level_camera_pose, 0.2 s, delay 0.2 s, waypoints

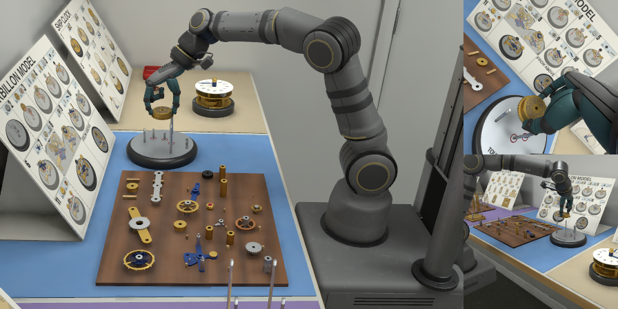R -132 500 1123, 3 100 -9, -98 1 -18, 26, tips 12 11 104, 12 62 105, 5 38 53. Base. Camera 1477, 3 47 88, 100 -6 0
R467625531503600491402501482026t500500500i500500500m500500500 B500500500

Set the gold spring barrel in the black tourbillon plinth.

R456632537498600492402500518011t500512498i501489498 B501501500
